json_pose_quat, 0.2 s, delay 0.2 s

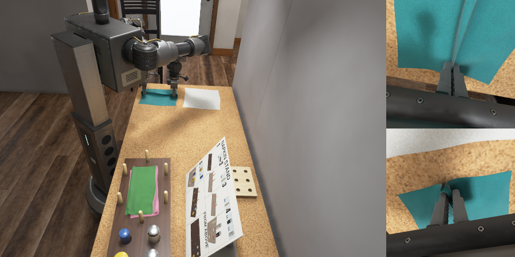R 455 -82 27, 0 0 -100, -75 -66 0, 9. L 322 70 28, 0 0 -100, -75 -66 1, 2. Base. Camera -600 -1041 934, 61 45 -65, 63 -77 6
{"right": {"position": [0.455, -0.082, 0.027], "rotation": [0.001, 0.911, -0.413, -0.002], "gripper": 0.009}, "left": {"position": [0.322, 0.070, 0.028], "rotation": [0.002, 0.910, -0.414, -0.001], "gripper": 0.002}, "base": [0.000, 0.000, 0.000]}

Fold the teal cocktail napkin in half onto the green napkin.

{"right": {"position": [0.455, -0.083, 0.059], "rotation": [0.002, 0.911, -0.413, -0.002], "gripper": 0.005}, "left": {"position": [0.322, 0.070, 0.060], "rotation": [0.002, 0.910, -0.415, -0.002], "gripper": 0.000}}
